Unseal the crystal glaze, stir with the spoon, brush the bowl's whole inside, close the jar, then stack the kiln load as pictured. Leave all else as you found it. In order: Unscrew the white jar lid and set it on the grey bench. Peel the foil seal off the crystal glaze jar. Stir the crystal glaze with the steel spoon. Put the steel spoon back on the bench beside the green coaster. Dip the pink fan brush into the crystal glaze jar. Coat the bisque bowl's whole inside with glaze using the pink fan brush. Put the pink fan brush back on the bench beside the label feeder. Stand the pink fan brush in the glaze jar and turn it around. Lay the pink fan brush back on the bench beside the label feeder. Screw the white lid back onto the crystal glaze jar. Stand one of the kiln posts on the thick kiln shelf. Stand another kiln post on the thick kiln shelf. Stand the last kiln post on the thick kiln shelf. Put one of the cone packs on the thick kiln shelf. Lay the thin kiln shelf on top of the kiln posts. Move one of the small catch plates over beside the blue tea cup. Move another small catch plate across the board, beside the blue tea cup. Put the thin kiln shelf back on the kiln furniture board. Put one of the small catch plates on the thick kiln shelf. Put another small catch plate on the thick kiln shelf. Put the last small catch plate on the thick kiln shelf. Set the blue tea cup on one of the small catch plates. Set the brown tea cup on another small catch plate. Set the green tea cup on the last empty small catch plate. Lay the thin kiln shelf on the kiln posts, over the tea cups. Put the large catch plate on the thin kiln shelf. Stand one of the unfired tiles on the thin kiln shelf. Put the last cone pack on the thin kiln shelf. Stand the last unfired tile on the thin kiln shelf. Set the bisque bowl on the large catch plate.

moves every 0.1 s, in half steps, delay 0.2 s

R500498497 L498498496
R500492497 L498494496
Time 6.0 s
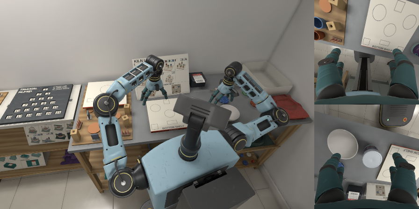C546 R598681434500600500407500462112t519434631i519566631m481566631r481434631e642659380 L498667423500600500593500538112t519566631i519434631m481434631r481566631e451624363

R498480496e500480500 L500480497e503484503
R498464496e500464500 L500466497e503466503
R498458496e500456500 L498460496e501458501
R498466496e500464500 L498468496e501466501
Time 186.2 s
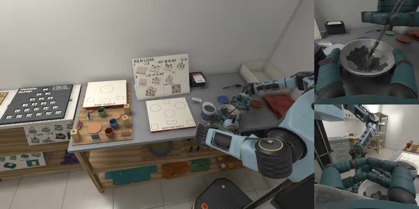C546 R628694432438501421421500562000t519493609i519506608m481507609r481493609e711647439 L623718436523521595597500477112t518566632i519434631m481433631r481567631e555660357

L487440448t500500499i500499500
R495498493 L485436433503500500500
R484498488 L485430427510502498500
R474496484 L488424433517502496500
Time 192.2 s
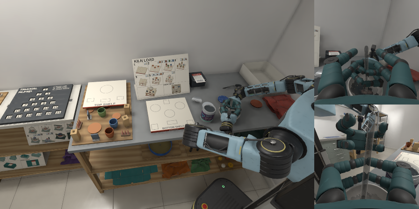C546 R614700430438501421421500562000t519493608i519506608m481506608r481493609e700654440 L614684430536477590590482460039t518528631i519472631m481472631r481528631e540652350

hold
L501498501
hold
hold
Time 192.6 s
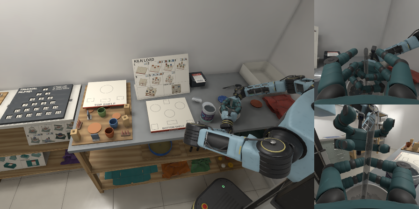C546 R614700430438501421421500562000t519493608i519506608m481506608r481493609e700654440 L615684433536477590590482460039t518528631i519472631m481472631r481528631e541652351

hold
L499498499t500496500i500505500m500505500r500495500
hold
L500498500t500496500i500505500m500505500r500495500
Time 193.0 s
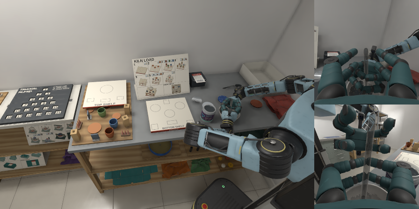C546 R614700430438501421421500562000t519493608i519506608m481506608r481493609e700654440 L615684433536477590590482460039t518528631i519473631m481472631r481528631e541652351

Lt500496500i500505500m500505500r500495500
Lt500496500i500505500m500505500r500495500
Lt500496500i500505500m500505500r500495500
Lt500496500i500505500m500505500r500495500
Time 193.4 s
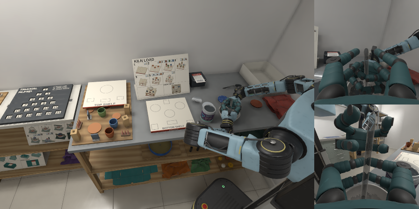C546 R614700430438501421421500562000t519493608i519506608m481506608r481493609e700654440 L615684433536477590590482460028t518523631i519478631m481478631r481522631e542652351

Lt500496500i500505500m500505500r500495500
Rm500499499 Lt500496500i500505500m500505500r500495500
Lt500496500i500505500m500505500r500495500
Lt500496500i500505500m500505500r500495500
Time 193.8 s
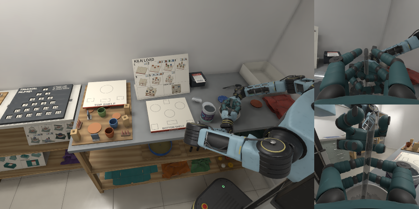C546 R614700430438501421421500562000t519493608i519506608m481506608r481493609e700654440 L615684433536477590590482460017t518518631i519484631m481484631r481516631e542652351

Lt500496500i500505500m500505500r500495500
Lt500496500i500505500m500505500r500495500
Lt500496500i500505500m500503500r500499500
Li500500499m500500499
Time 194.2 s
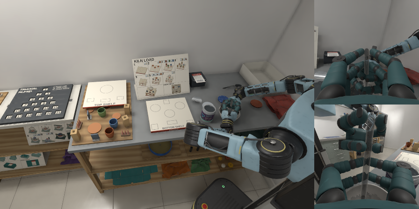C546 R614700430438501421421500562000t519493608i519506608m481507608r481493609e700654440 L615684433536477590590482460008t518513631i519489631m481489631r481512631e542652351

Lt500497499i500507497m500507497r500492497
Rm500498499 Lt500493496i500514493m500514493r500484493
Lt500490495i500519491m500519491r500480491
Rt500503498i500495497m500495497r500505496 Li500514493r500485492
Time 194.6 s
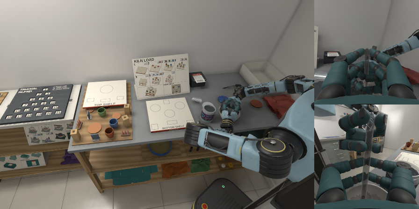C546 R614700430438501421421500562000t519493608i519506608m481507608r481494609e700654440 L615684433536477590590482460000t518509630i519494629m481493630r481507630e542652351

Rt500504498i500494497m500494497r500506496 Lt500492497r500486493
Rt500503498i500495497m500495497r500505497 Lt500499502i500499503m500495503r500504502
Rm500496498
Lt500498501i500500502m500496502
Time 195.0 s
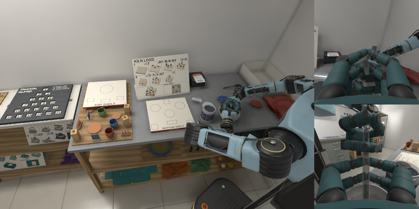C546 R614700430438501421421500562000t519494608i519505608m481506608r481494608e700654440 L615684433536477590590482460000t518508629i519497629m481495629r481505629e542652352

Rt500503498 Lt500499500i500501500m500501500r500499500
Rt500504498i500495497m500495497r500505497 Lt500495497i500508495m500508496r500491496
Rt500503499i500496498 Lt500496498i500506497m500507498r500493498
hold
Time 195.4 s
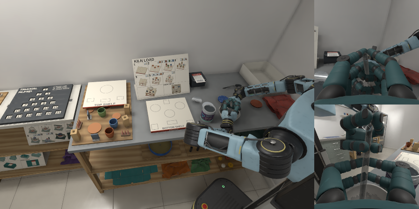C546 R614700430438501421421500562000t519494608i519504608m481506608r481494609e700654440 L615684433536477590590482460000t518508631i519495631m481492631r481507631e542652352

Lm500504499
hold
hold
R503498500 L503498503500500503500t500497499r500496498
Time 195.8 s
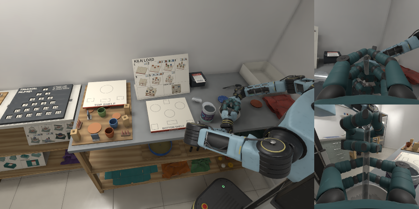C546 R614700430438501421421500562000t519494609i519505609m481506608r481494609e700654440 L615684433536477590590482460000t518508631i519495631m481494631r481506631e542652352

R504500504 L510498509499502504500i500504498
hold
Lm500503498
R500498497 L500498497499500501500t500498499
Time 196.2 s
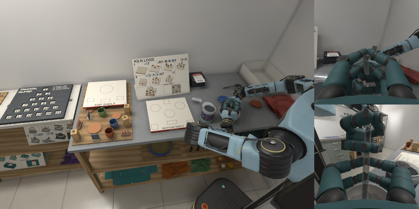C546 R614700430438501421421500562000t519494609i519505609m481506608r481494609e700654440 L616684435537478590590484459000t518508631i519495631m481494631r481506631e542651353

hold
Lr500497498
L499500499
hold
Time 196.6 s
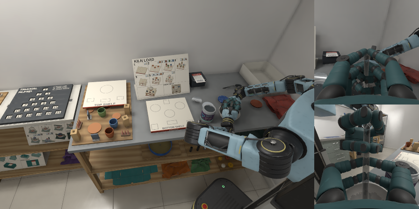C546 R614700430438501421421500562000t519494609i519505609m481506608r481494609e700654440 L616684435537479590590484459000t518508631i519495631m481493630r481506631e542651353

hold
hold
hold
hold
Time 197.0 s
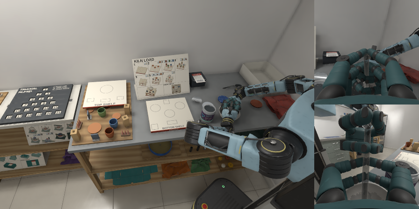C546 R614700430438501421421500562000t519494609i519505609m481506608r481494609e700654440 L616684435537479590590484459000t518508631i519495631m481493630r481506630e542651353

hold
R503498503 L507498507497502503500
R507500507 L514498515496502507500
R512500514 L520498520495504509500
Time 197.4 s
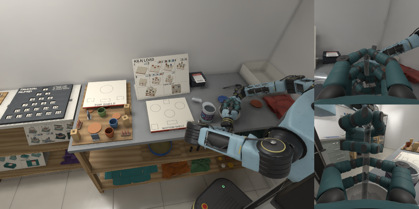C546 R614700430438501421421500562000t519494609i519505609m481506608r481494609e700654440 L616684435537479590590484459000t518508631i519495631m481493630r481506630e542651353

R514500515i500494496m500494497r500506496 L521498522495504509500
R515500516t500505497m500493496r500507496 L520500523493504510500i500503498
R515500516i500493495r500508495 L520498523493504510500
R514500518t500506496i500492494m500492494r500509494 L520498523493504510500t500498499
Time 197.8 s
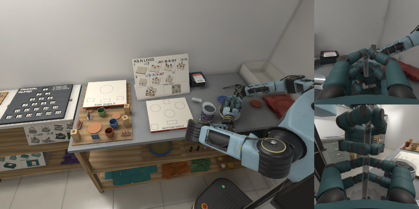C546 R616700433438501422422500562000t519494609i519505609m481505609r481494609e700654440 L620684439540484590590488458000t518508631i519495631m481493630r481506630e544649356

R512500516i500491493m500491493r500509493 L520500523493504510500
R514500515t500506495r500509493 L520500523493504510500
R515500516 L520498523492504509500
R515498516i500490493 L521498522492504509500m500503499
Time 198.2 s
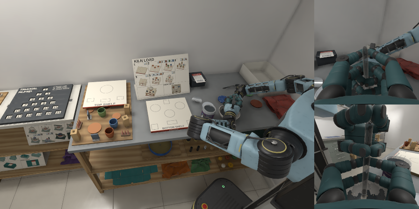C546 R619700437438501422422500562000t519494609i519505609m481505609r481495609e699654440 L624684444543490590589492456000t518508631i519495630m481493630r481506630e547648359

R514500518r500510492 L521498522495504509500
R514500515i500490492m500490492 L521500522495504509500
R514500515t500506495 L518498522493504510500
R514500515 L518498522493504510500
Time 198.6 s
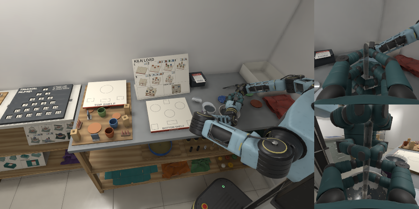C546 R622701441438501422422500562000t519494609i519505609m481505609r481495609e699654440 L627684449546496589589495454000t518508631i519495630m481493630r481506630e550646362

R514500518i500490492 L518500522493504510500
R514500518 L521500522493504510500e523478523
R514500515 L518500522492504509500t500494497i500510496m500509496r500491496
R510500509 L515500513t500490495i500516492m500515492r500485492
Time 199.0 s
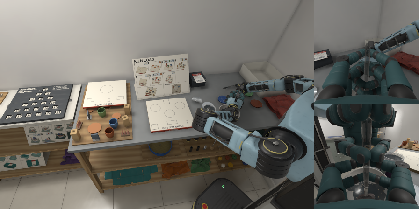C546 R624701444438501421421500562000t519494608i519505609m481505609r481495609e698654440 L631685453548503588588498452000t518508631i519495630m481493630r481506630e553643366

L506498505t500489495i500517492m500516492r500484492
Rt500503498i500494496m500495496r500506495 Li500515492
Rt500500499i500499499m500499499r500502498
Rr500501498
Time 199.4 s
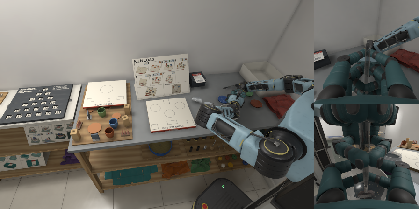C546 R626701446438501422422500562000t519494609i519505609m481505609r481494609e697654441 L633685456549507587587500450000t518506630i519498630m481494630r481505630e555641367

Rt500500499m500499498 Lt500490496i500515492m500516492r500484492
Ri500499498r500501498
Rm500500498
Rm500500499r500501498
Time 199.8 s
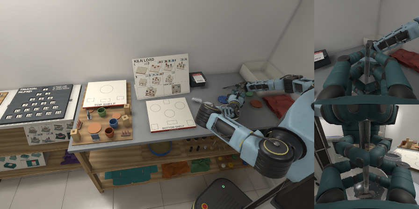C546 R626701446438501422422500562000t519493609i519506609m481506609r481494609e697654441 L633685456549507587587500450000t518506630i519498630m481494630r481505630e555641367

Ri500499499
hold
R501498499
hold
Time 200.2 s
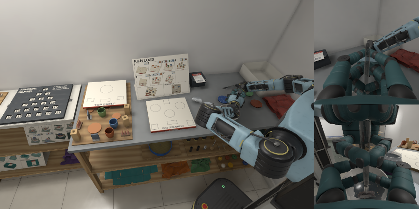C546 R626701446438501421421500562000t519493608i519506608m481506608r481493609e697654441 L633685456549507587587500450000t518506630i519497630m481494630r481505630e555641367

hold
hold
hold
hold
